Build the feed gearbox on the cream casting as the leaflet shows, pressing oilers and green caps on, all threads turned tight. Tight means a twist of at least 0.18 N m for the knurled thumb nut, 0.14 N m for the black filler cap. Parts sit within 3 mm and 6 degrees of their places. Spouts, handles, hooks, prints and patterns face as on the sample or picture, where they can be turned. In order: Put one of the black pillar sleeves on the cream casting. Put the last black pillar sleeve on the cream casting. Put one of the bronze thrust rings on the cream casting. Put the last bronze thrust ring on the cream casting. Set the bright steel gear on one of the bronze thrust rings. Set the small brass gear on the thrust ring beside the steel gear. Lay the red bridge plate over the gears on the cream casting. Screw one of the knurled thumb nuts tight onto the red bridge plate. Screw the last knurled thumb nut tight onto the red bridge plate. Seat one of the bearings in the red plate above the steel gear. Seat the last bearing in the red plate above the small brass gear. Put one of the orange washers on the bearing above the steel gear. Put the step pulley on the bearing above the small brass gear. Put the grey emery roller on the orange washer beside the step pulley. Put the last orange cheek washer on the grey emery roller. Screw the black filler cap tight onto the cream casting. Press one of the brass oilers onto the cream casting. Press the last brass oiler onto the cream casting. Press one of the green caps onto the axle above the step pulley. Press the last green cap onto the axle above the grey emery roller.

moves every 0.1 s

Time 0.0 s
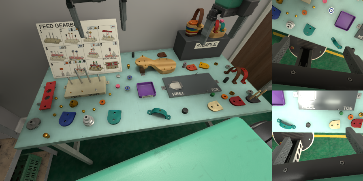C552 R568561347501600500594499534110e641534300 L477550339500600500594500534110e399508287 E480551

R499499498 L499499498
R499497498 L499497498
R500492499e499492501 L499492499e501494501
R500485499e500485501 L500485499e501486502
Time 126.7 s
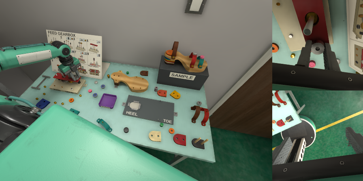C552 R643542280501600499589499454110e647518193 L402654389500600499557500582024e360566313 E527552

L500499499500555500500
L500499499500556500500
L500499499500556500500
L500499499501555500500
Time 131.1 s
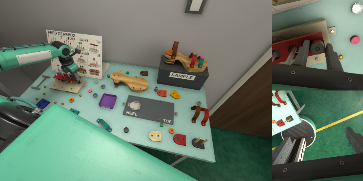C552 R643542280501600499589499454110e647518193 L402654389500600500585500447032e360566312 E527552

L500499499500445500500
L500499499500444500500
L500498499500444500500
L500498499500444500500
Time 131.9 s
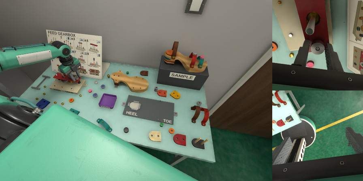C552 R643542280501600499589499454110e647518193 L402654389500600500544500590032e360567313 E527552

L500499499500445499500e501500503
L500499499500445499500
L500498499501444500500
L500499498500444500500
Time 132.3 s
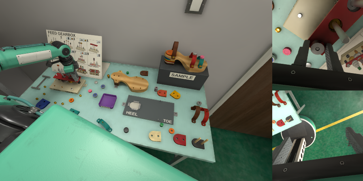C552 R643543280501600499589499454110e647518193 L402654389500600500464500593032e360566313 E527552

L500499498500448500500
L500499499500468500500
L500499499500488500500
hold
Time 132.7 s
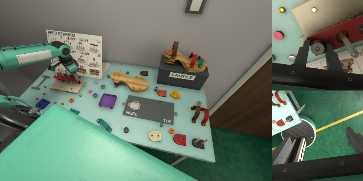C552 R643543280501600499589499454110e647518193 L402654389500600499430501572032e360566313 E527552

L500499499500500500482
hold
hold
hold
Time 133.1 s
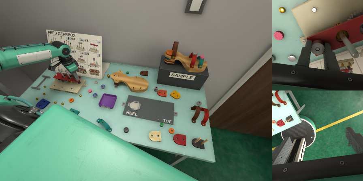C552 R643543280501600499589499454110e647518193 L402654389500600499430501572024e360566313 E527552

L500499499501504500500
L500499499501524500500
L500499499500544500500
L500499499500554500500
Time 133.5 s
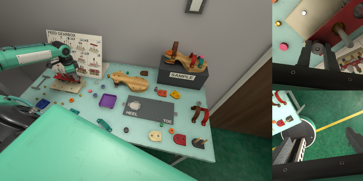C552 R643543280501600499589499454110e647518193 L402654389500600499468501595024e360566313 E527552

L500499499500555500500
L500499499500555500500
L500499499500556500500
L500499498500556500500
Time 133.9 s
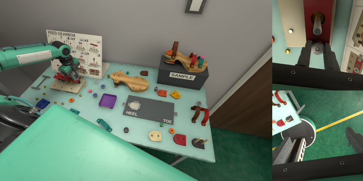C552 R643543280501600499589499454110e647518193 L402654389500600499548501587024e360567313 E527552

L500499498500556500500
L500499498500556500500
L500499498500555500500
L500499498500555500500
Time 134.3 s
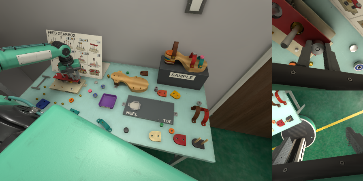C552 R643543280501600499589499454110e647518193 L402654389500600500597500523024e360566313 E527552

L500499498500556500500
L500499498500556500500
L500499498500556500500
L500499498500555500500
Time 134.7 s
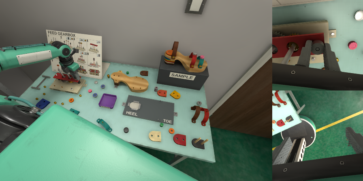C552 R643543280501600499589499454110e647518193 L402654389500600500582500443024e360566313 E527552

L500499498500555500500
L500499498500555500500
L500499498500556500500
L499499498500555500500
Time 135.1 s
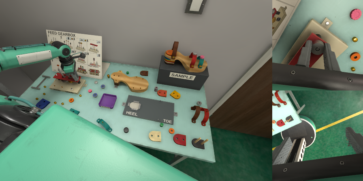C552 R643543280501600499589499454110e647518193 L402654389500600500514500401024e360566313 E527552

L499499498500555500500
L499499499500556500500
L500499499500556500500
L500499499500556500500
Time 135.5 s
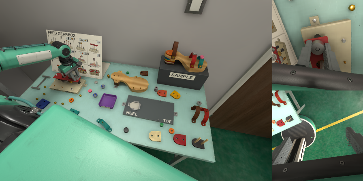C552 R643543280501600499589499454110e647518193 L402654389500600500444500417024e360567313 E527552

L500499499500555500500
L499499499500555500500
L500499499500556500500
L500499499500556500500
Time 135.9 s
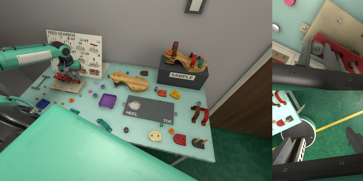C552 R643543280501600499589499454110e647518193 L402654389500600499400500496024e360567313 E527552

L500499499500552500500
L500499499500532500500
L500499499500512500500
hold
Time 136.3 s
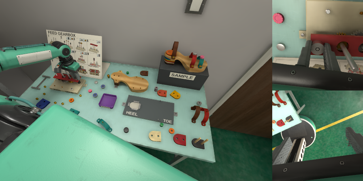C552 R643543280501600499589499454110e647518193 L402654389500600499406501535024e360567313 E527552

hold
L500499499500499500510
L500499499500499500508
hold
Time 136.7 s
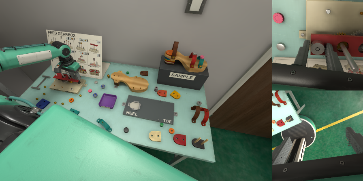C552 R643543280501600499589499454110e647518193 L402655389500600499406501534032e360567313 E527552

hold
L500498499501497500500
L500499499501479500500
L500499498500459500500
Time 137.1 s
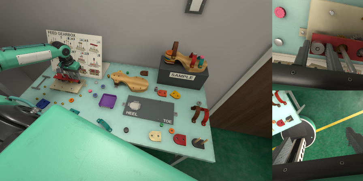C552 R643543280501600499589499454110e647518193 L402655389500600500401500513032e360566313 E527552

L500499498500449500500
L500499499500448500500
L500499499500447500500
L500499499500447500500
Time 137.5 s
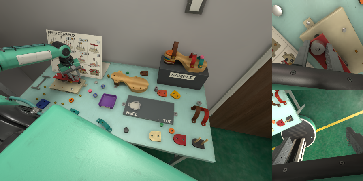C552 R643543280501600499589499454110e647518193 L402655389500600500415500447032e360566313 E527552

L500499499500448500500
L500499499500449500500
L500499499500448500500
L500498499500448500500
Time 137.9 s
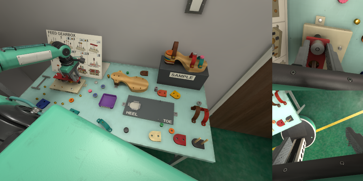C552 R643543280501600499589499454110e647518193 L402655389500600500486500401032e360567313 E527552

L499498499500448500500
L499499499501448500500
L500499499501447500500
L500499499500448500500
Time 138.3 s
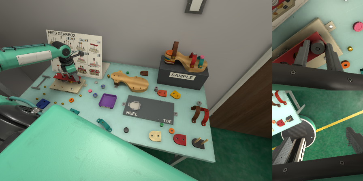C552 R643543280501600499589499454110e647518193 L402654389500600500560500420032e360566313 E527552

L500499499500448499500
L500499499500447499500
L500499498500448500500
L500499498500452500500
